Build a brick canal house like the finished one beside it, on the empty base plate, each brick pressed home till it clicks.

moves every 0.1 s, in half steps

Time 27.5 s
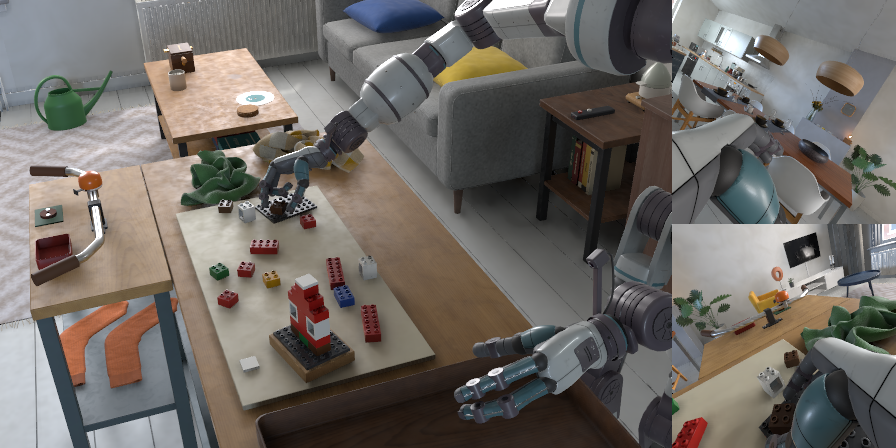C531 R453747681472565429408503539030t522524653i522594654m509554593e584654742 L539686452410539518528522593119t521514652i530370654m506370654e696722493

Rt500504500i500496500
Rt499503500i500496500
Ri500496500
Rt500503500i501496500
Rt500503500i500496500
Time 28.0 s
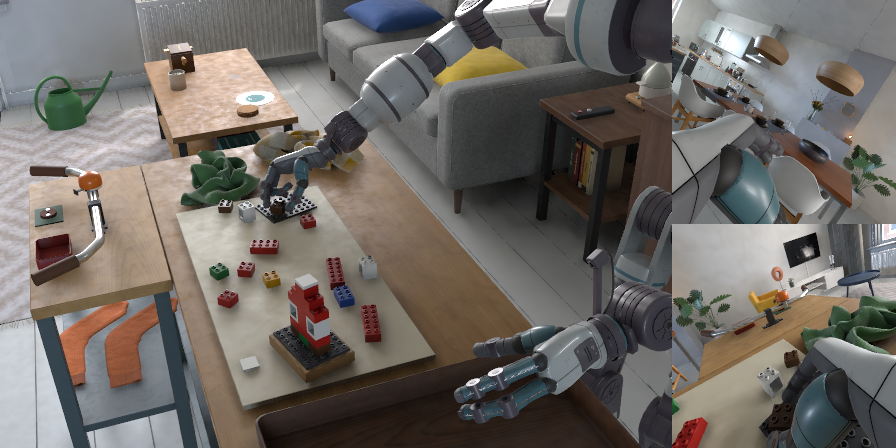C531 R453747681472565429408503539023t521528653i522588654m509554593e584654742 L539686452410539518528522593119t521514652i530370654m506370654e696722493

Rt500504500i500496500
Rt500504500
Rt500504500i500497500
Rt500504500i500497500
Rt500504500i500496500
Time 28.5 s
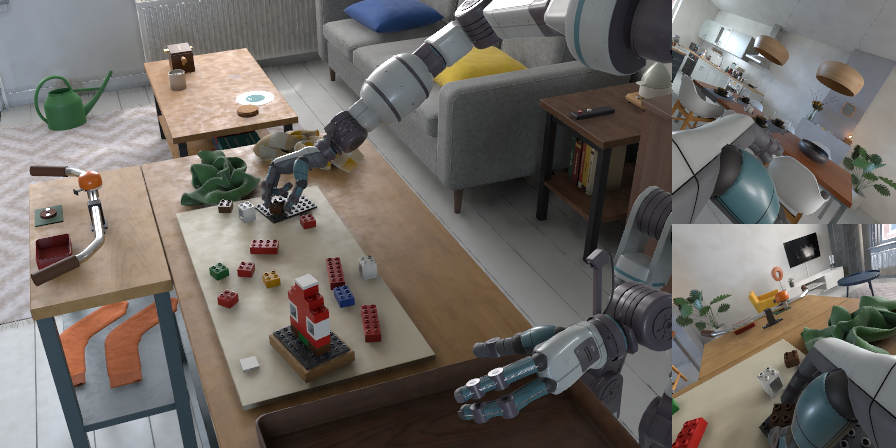C531 R453747681472565429408503539015t521533653i523584655m509554593e584654742 L539686452410539518528522593119t521514652i530370654m506370654e696722493

Rt500504500
Rt500501500i500499500
Rt501505499i501495499m500500498
Rt501510497i502490497m500499496
hold
Rt500511497i501489497m500500496
